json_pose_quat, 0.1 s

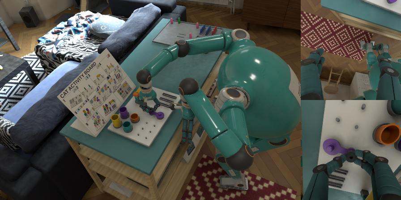R 501 192 857, -1 1 -100, 99 15 -1, 16, tips 0 -18 145, 12 16 146, -12 14 146. L 241 378 1008, 0 0 -100, 0 -100 0, 126, tips 0 75 145, 12 -74 147, -12 -74 147. Base. Camera 75 1052 1923, 30 -62 -72, -94 -29 -14
{"right": {"position": [0.501, 0.192, 0.857], "rotation": [0.005, -0.654, -0.757, 0.000], "gripper": 0.016, "thumb": [0.000, -0.018, 0.145], "index": [0.012, 0.016, 0.146], "middle": [-0.012, 0.014, 0.146]}, "left": {"position": [0.241, 0.378, 1.008], "rotation": [0.000, 1.000, 0.000, 0.001], "gripper": 0.126, "thumb": [0.000, 0.075, 0.145], "index": [0.012, -0.074, 0.147], "middle": [-0.012, -0.074, 0.147]}, "base": [0.000, 0.000, 0.000]}

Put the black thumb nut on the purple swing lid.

{"right": {"position": [0.502, 0.195, 0.856], "rotation": [0.009, -0.817, -0.576, 0.001], "gripper": 0.001, "thumb": [0.000, 0.000, 0.138], "index": [0.012, 0.001, 0.139], "middle": [-0.012, 0.005, 0.143]}, "left": {"position": [0.242, 0.378, 1.007]}}
